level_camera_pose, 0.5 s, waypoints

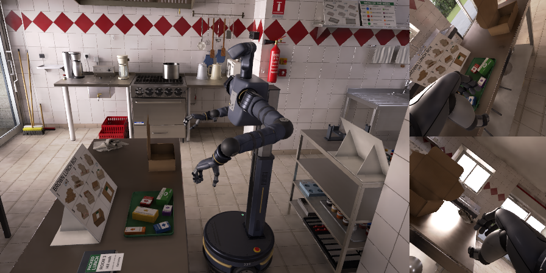R -97 738 1985, -63 75 -20, -71 -67 -23, 35, tips 15 22 124, 21 73 125, 4 72 125, -13 73 122, -28 75 109. L 33 643 1063, 0 100 0, 84 0 -54, 52, tips 14 -13 124, 21 -80 125, 4 -81 125, -13 -81 121, -27 -83 109. Base. Camera 1740, 1 38 93, 100 -3 0
R476684746437575480429433477035t500500500i500500500m500500500r500500500l500500500 L508661516500600500584500446052t500500500i500500500m500500500r500500500l500500500 B500500500

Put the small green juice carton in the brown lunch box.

R476685746436574480429433478036m500500499 L508661516500600500584500446053t500499500r500501500l500501500 B562497447
